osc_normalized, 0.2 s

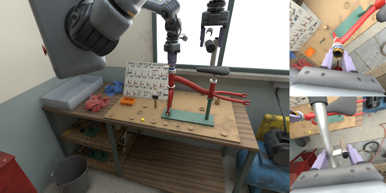R 514 -240 539, 0 0 -100, 64 -77 1, 61. L 507 2 389, 0 0 -100, -22 -98 0, 31. Base. Camera -79 -694 698, 42 75 -50, 85 -52 -6

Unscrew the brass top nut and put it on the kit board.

[0.000, 0.000, 0.000, 0.000, 0.000, 0.000, -0.09, -0.002, -0.002, 0.001, -0.005, 0.000, 0.624, 1.00, 0.000, 0.000, 0.000]
